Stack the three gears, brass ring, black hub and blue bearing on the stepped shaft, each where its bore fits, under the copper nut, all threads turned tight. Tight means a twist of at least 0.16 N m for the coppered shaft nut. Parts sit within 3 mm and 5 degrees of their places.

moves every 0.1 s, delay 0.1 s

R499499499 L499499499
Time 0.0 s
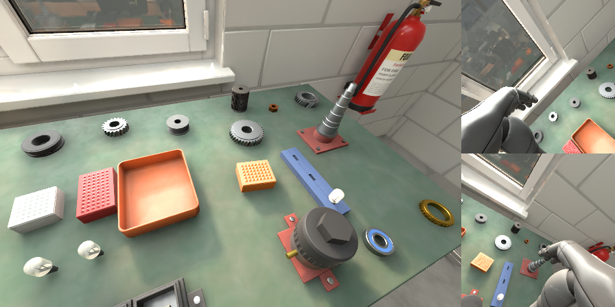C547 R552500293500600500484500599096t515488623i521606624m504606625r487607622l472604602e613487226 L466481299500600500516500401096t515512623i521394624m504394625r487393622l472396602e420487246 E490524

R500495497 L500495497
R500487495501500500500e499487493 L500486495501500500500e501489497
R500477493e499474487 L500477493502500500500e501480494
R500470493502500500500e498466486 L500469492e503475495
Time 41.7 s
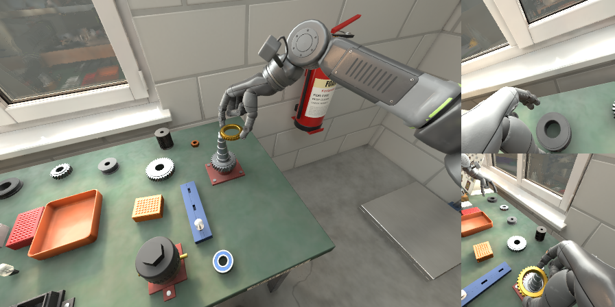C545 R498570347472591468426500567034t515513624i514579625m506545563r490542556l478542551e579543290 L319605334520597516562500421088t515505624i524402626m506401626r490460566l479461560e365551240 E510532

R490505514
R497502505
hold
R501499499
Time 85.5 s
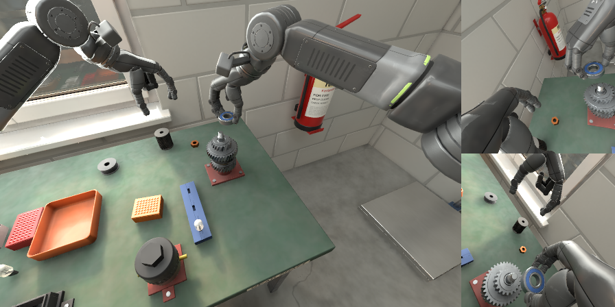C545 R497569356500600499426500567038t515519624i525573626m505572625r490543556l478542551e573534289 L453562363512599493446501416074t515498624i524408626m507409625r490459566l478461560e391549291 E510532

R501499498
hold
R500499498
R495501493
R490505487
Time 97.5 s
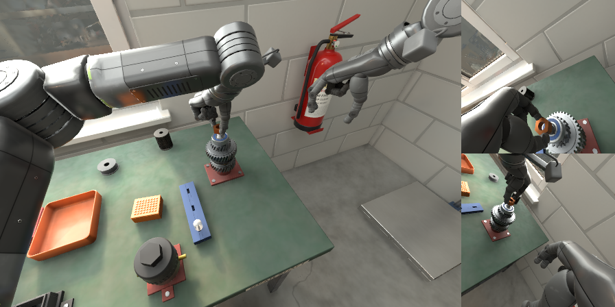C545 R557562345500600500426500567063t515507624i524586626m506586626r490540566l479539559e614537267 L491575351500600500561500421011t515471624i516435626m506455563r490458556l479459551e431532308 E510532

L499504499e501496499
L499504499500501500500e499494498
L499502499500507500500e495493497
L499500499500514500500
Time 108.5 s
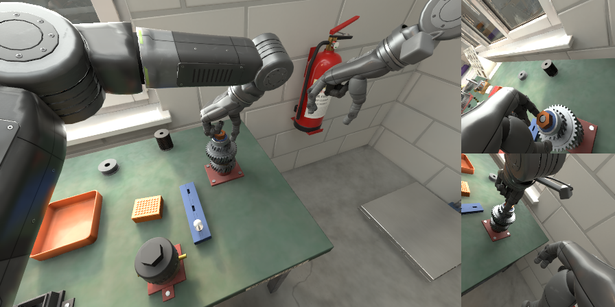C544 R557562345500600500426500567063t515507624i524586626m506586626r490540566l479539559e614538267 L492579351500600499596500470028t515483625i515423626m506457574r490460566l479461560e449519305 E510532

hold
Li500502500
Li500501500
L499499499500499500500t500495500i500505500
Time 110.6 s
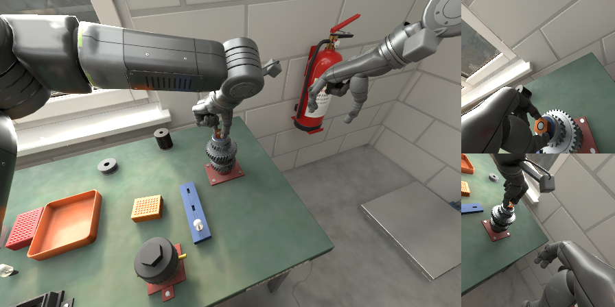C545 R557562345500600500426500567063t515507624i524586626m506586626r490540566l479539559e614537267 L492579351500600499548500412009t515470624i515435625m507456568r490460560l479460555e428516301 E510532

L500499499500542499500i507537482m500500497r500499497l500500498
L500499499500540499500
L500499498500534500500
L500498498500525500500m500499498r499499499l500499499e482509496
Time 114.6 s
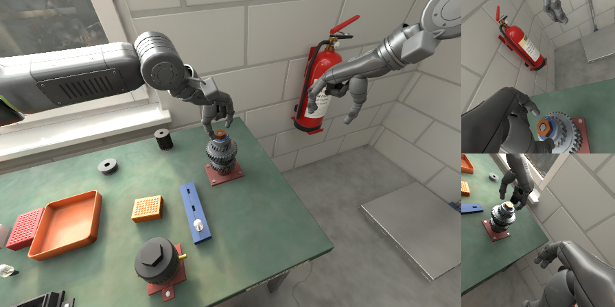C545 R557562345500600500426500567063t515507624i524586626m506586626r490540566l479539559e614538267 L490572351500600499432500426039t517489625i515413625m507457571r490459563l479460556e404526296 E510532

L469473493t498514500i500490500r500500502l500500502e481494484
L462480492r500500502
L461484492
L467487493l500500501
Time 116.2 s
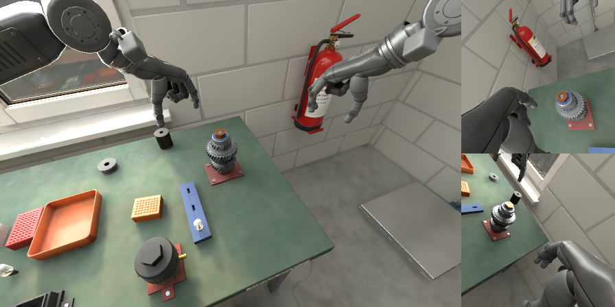C545 R557562345500600500426500567063t515507624i524586626m506586626r490540566l479539559e614537267 L470560347500600499433499426059t515504624i515403625m507456574r490460566l479461559e390527285 E510532

done
